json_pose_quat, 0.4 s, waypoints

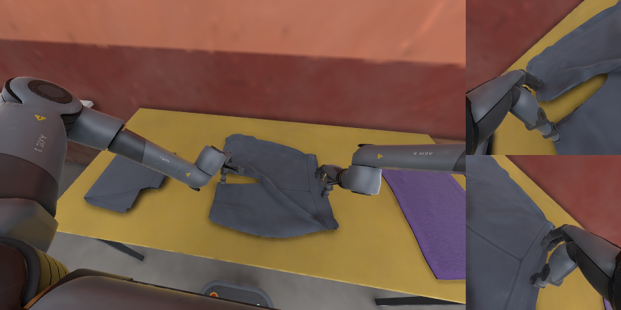R 537 -280 240, 0 -1 -100, 100 1 0, 66, tips 16 5 124, 27 88 125, 6 88 124, -16 88 121. L 544 106 244, 0 0 -100, -100 0 0, 96, tips 17 13 122, 29 -106 124, 6 -107 125, -18 -107 121. Base. Head 9 49. Camera 128 12 828, 65 10 -75, 15 -99 0
{"right": {"position": [0.537, -0.280, 0.240], "rotation": [0.004, 0.704, 0.710, -0.001], "gripper": 0.066, "thumb": [0.016, 0.005, 0.124], "index": [0.027, 0.088, 0.125], "middle": [0.006, 0.088, 0.124], "ring": [-0.016, 0.088, 0.121]}, "left": {"position": [0.544, 0.106, 0.244], "rotation": [0.002, 0.706, -0.708, 0.001], "gripper": 0.096, "thumb": [0.017, 0.013, 0.122], "index": [0.029, -0.106, 0.124], "middle": [0.006, -0.107, 0.125], "ring": [-0.018, -0.107, 0.121]}, "base": [0.000, 0.000, 0.000], "head": [0.151, 0.850]}

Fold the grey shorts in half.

{"right": {"position": [0.538, -0.279, 0.208], "rotation": [0.002, 0.704, 0.710, -0.005], "gripper": 0.067}, "left": {"position": [0.547, 0.101, 0.210], "rotation": [0.006, 0.706, -0.709, -0.002], "thumb": [0.017, 0.012, 0.123], "index": [0.029, -0.105, 0.124], "ring": [-0.018, -0.106, 0.121]}, "head": [0.153, 0.849]}
